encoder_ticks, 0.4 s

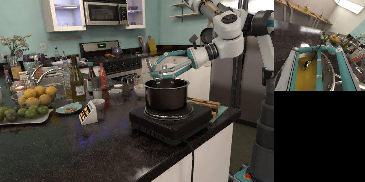R joints 114 5 -122 86 -131 92 28, 736 -82 226, 79 -52 -32, -55 -84 0, 0, tips 0 -8 198, 3 2 198, -3 2 199. Torso joints 406. Base. Camera 1134 529 371, -45 -85 -28, -87 48 -5
3340,2103,658,3029,556,3092,2370,0,0,-8,198,3,2,198,-3,2,199,406,0,0,2048

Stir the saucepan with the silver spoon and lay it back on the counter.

3364,2139,679,3070,646,3097,2272,41,0,15,188,-28,-16,180,28,-16,180,406,0,0,2048
